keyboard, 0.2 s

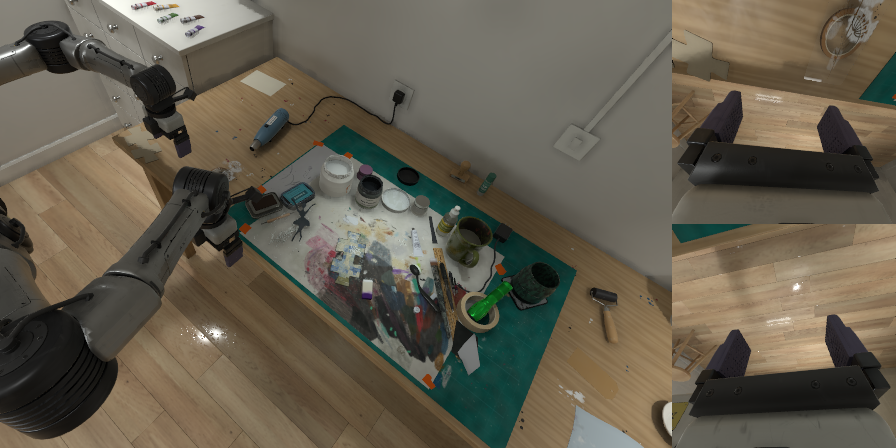R -172 657 395, 0 100 0, 78 0 -62, 94. L -365 704 738, -1 100 0, 78 0 -62, 94. Base. Camera 1582, 10 81 58, 99 -13 0

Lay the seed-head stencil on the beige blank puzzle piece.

L> d34 f24 s9
